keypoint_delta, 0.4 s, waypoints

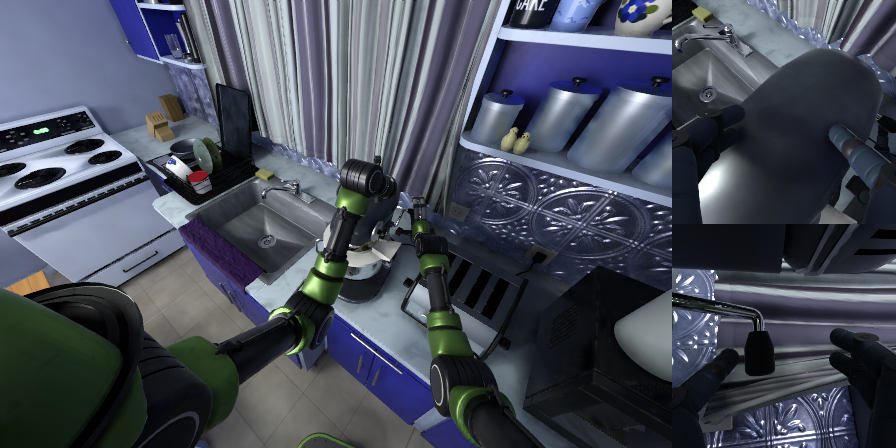R 292 591 697, 4 -12 99, -8 -99 -11, 80, tips 0 -49 145, 12 48 146, -12 48 147. L 104 471 626, -10 70 70, 99 10 4, 77, tips 0 49 145, 12 -42 147, -12 -48 146. Base. Head 19 44. Camera 1801, 0 70 72, 100 0 0

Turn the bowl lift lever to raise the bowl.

R537492472500495500501504501t500500500i500500501m500500501 L499495502493502499502501499t500496500i500496500m500503500 B500500500
